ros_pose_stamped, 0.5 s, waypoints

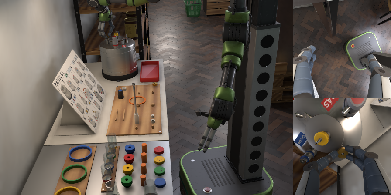R 573 -496 250, 5 5 -100, 78 62 7, 16, tips 0 -18 143, 12 15 146, -12 16 146. L 240 339 12, 21 -27 -94, -52 -84 12, 126, tips 0 75 145, 12 -74 147, -12 -74 147. Base. Camera 670 1498 868, -14 -87 -47, -98 19 -6
right_pose: {position: {x: 0.5733, y: -0.4956, z: 0.2501}, orientation: {x: 0.432, y: 0.901, z: 0.033, w: 0.014}}
right_gripper: {position: 0.0163}
right_thumb: {thumb_x: 0.0000, thumb_y: -0.0180, thumb_z: 0.1434}
right_index: {index_x: 0.0115, index_y: 0.0153, index_z: 0.1457}
right_middle: {middle_x: -0.0115, middle_y: 0.0156, middle_z: 0.1458}
left_pose: {position: {x: 0.2402, y: 0.3390, z: 0.0120}, orientation: {x: 0.950, y: -0.261, z: 0.140, w: 0.103}}
left_gripper: {position: 0.1261}
left_thumb: {thumb_x: 0.0000, thumb_y: 0.0752, thumb_z: 0.1454}
left_index: {index_x: 0.0115, index_y: -0.0741, index_z: 0.1465}
left_middle: {middle_x: -0.0115, middle_y: -0.0741, middle_z: 0.1465}
base: {forward: 0.0000, left: 0.0000, turn_left: 0.000}

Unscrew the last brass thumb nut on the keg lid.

right_pose: {position: {x: 0.5743, y: -0.4967, z: 0.2512}, orientation: {x: 0.079, y: 0.996, z: 0.037, w: 0.004}}
right_gripper: {position: 0.0000}
right_thumb: {thumb_x: 0.0000, thumb_y: 0.0158, thumb_z: 0.1236}
right_index: {index_x: 0.0115, index_y: -0.0148, index_z: 0.1298}
right_middle: {middle_x: -0.0115, middle_y: -0.0134, middle_z: 0.1305}
left_pose: {position: {x: 0.2401, y: 0.3389, z: 0.0120}, orientation: {x: 0.950, y: -0.261, z: 0.139, w: 0.103}}
base: {forward: 0.0001, left: 0.0000, turn_left: 0.000}
